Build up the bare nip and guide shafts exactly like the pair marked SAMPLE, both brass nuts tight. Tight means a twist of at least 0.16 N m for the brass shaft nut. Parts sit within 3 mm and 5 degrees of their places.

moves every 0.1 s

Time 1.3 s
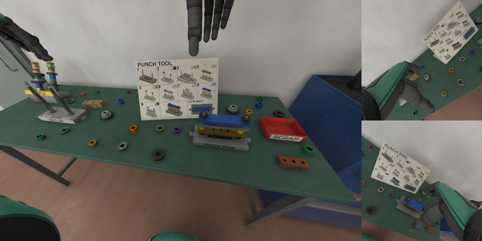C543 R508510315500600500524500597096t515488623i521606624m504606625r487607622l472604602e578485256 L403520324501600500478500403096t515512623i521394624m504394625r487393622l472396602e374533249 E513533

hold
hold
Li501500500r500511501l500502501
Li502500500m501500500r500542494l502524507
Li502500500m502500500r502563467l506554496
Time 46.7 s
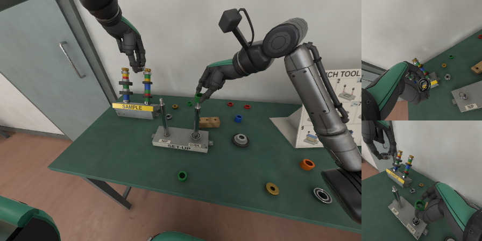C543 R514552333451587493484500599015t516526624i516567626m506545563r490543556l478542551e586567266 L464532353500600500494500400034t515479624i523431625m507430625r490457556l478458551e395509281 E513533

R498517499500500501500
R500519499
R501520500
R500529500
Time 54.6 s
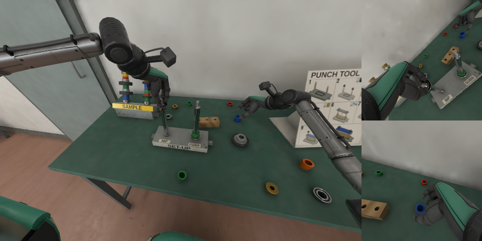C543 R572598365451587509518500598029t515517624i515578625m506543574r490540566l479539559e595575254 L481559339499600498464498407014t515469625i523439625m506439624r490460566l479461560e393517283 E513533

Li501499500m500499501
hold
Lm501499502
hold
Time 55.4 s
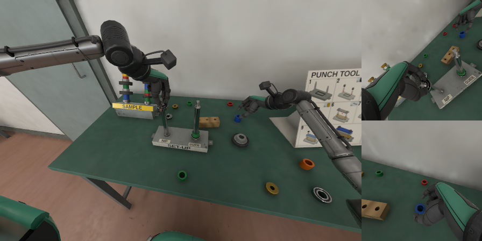C543 R572598365451587509518500598029t515517624i515578625m506543574r490540566l479539559e595575254 L481560339500600499464498407015t515468624i524437625m506439625r490460566l479461560e393516283 E513533

L499509500i500497500m501495502
L499503501498500497500m501495502
L498498501498500493500t499502501m501494502
L498497500497500487500i500501500
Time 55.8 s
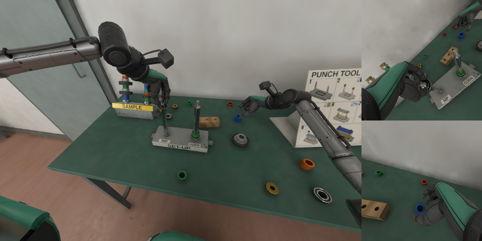C543 R572598365451587509518500598029t515517624i515578625m506543574r490540566l479539559e595575254 L481560338502600497464498407019t515470624i524434625m506438625r490460566l479461560e392518281 E513533

L498498500497500483500i500502500
L497499500497500482500t501500500
L497499500496500482500m500501500
L498499500496501482500m500502499
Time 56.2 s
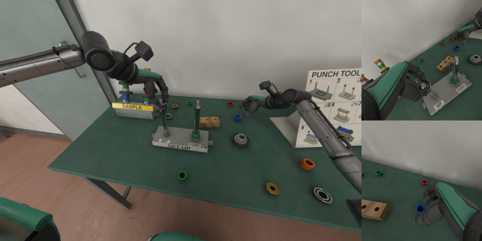C543 R572598365451587509518500598029t515517624i515578625m506543574r490540566l479539559e595575253 L481560338525597493464502407021t515470625i524436625m507433627r490460566l479461560e385524275 E513533

L498500500497501483500m499503499
L498505500498500490500
L499510500
L501514499m500501500
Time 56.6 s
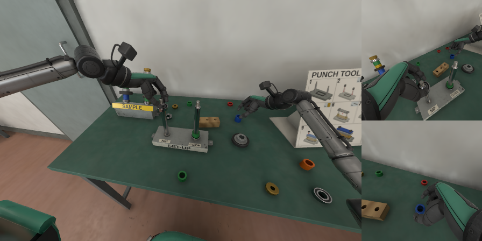C543 R572598365451587509518500598029t515517624i515578625m506543574r490540566l479539559e595575253 L481560339543590490465506407019t515470625i524436625m506435625r490460566l479461560e382528271 E513533

L500519499t499500500m500501500
L500526499
L500531500
L500532500
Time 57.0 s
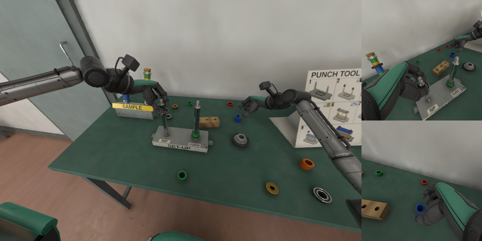C543 R572598365451587509518500598029t515517624i515578625m506543574r490540566l479539559e595575254 L481566339543590490465507407018t517470624i524436625m507436624r490460566l479461560e382529271 E513533

L500532499t496500500
L500533499m500500502
L500533499e502502503
L500533500t495501500
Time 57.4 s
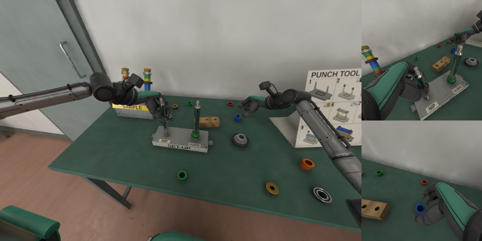C543 R572598365451587509518500598029t515517624i515578625m506543574r490540566l479539559e595575254 L481577339543590490465506407018t517469624i524436625m507437625r490460566l479461560e382531271 E513533

L500533500
L499534499499500501500m499499502
L499534499
L499534500
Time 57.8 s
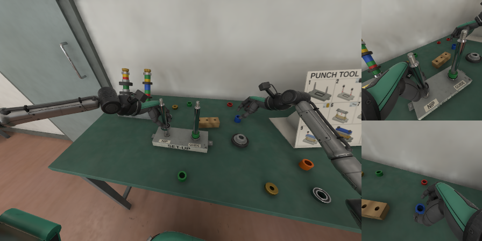C543 R572598365451587509518500598029t515517624i515578625m506543574r490540566l479539559e595575254 L481587339543590490465507407018t516470624i524436625m506437625r490460566l479461560e382533272 E513533

L499532500t496501500
L499528499t495501500
L499525499m500498501
L499521500
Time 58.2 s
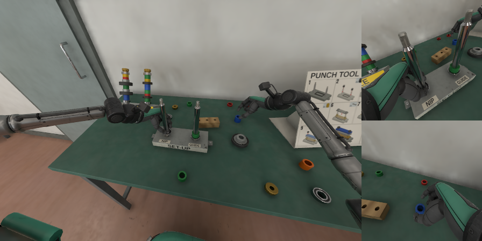C543 R572598365451587509518500598029t515517624i515578625m506543574r490540566l479539559e595575254 L481595339543590490464507407018t515470624i524436625m506437625r490460566l479461560e383534273 E513533

L499518500
hold
Lt496499500m499497502
L499515500498500501500
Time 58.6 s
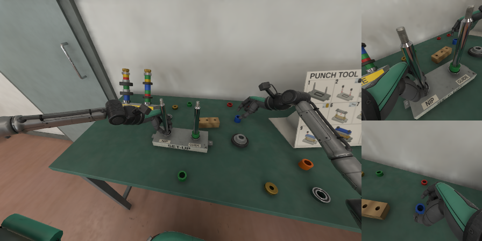C542 R572598365451587510518500598029t515517624i515578625m506543574r490540566l479539559e595575254 L481596340543590491464507407019t515471624i524436625m506437624r490460566l479461560e383535274 E513533

Lm499497503
Lm500496503
R500503502t500503500i500497500 L499514500t497503500i500497500m500492503
R501511503t500505500i500496500 L499510500t497510500i500491500m499485503
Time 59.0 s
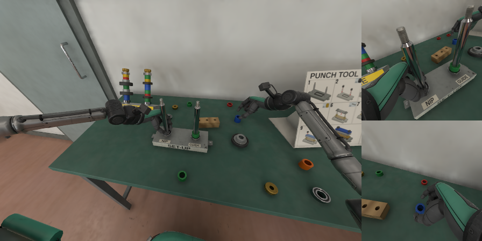C542 R572599365451587509518500598027t515518624i515576625m506543574r490540566l479539559e595575254 L481596339543590490464507407019t515470624i524434625m506437624r490460566l479461560e383535274 E513533

R503519503499501500500i500496500 L499504500t497518500i500486500m499476502
R502521502t500504500i500496500 L499499500t497523500i500487500m499472502
R501517500t500503500i500496500 L497495501t500514500m500482500
R500509499t500503500i500496500 L487490505t502502500m501501499
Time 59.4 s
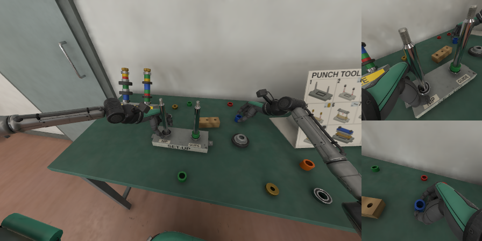C543 R573606365451587509519501598019t516523624i515571625m506543574r490540566l479539559e594577252 L480595339543590489464505407060t512491624i524420625m506411626r490460566l479461560e383534272 E513533

Rt500503500i500496500 L478489509t503497500m501508499
Rt499503500i499496500 L479484512500501500500
Rt499504500i499496500 L486476514499502500500t501498500m500504500
Rt499500500i500499500 L497465516499504499500e503490506
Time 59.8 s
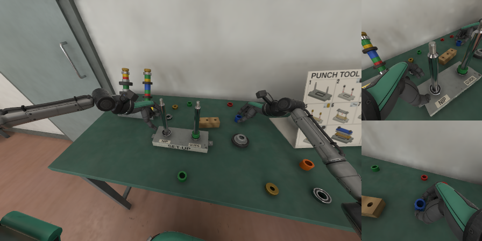C543 R573606365451587509519500598016t515525624i515568626m506543574r490540566l479539559e594577253 L473588343543590488463505407053t515487624i524420625m506419625r490460566l479461560e381534269 E513533

Rt501507498i501493498m500500499r500500499 L504457517498505499500
Rt501513497i502487497m500500497r500500497l500500498 L507453518498505500500
Rt502517496i502484496l501500497 L508452519498505500500
Ri502485496m500500497r500500497 L508452519498505499500
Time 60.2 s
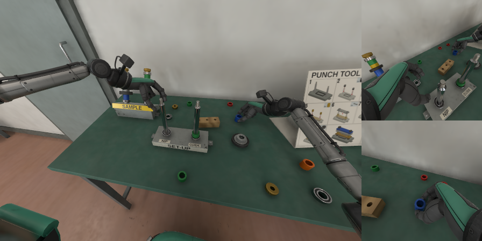C543 R573606365451587509519500598014t515526624i515567625m506544571r490540564l479539557e594577252 L475566352542589482456503410052t515487624i524420625m506420625r490460566l479461560e385528275 E513533

R499497500t502517496i503483495m500500497r500500497l501501497 L508452519498505499500
R497486499m500500497r500500497e505495500 L507453518498505499500e518482519
R492475497500501500500i502483495m500500497r500500497l500500498 L507452518498505499500
R479470492500505500500m500500497r500500497l500500498 L507452518499505499500
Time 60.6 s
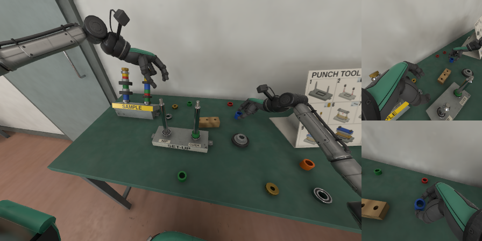C543 R570599364451587510521500598014t515526624i516567625m507544567r490540560l479539554e595575252 L478546359542587476450501414052t515487624i524420625m506420625r490460566l479461560e393521283 E513533

R466472488500508500500 L507455517499505499500
R458473485500510500500m500500497r500501498l500501498 L506463514499503500500
R455473485500510500500 L504474510499502500500
R455471485500511500500 L502487505
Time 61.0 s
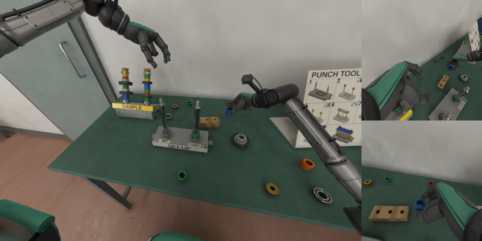C543 R555589359453587517533500594014t515526624i515567625m507544564r490540558l479540552e594577251 L481533364541587473446500416052t515487624i524420625m506420625r490460566l479461560e402516290 E513533

R456470485499511500500m500501498r500501499l500501499
R456469486499510500500
R458468487500510500500
R459466487500510500500r499501499 L500500500
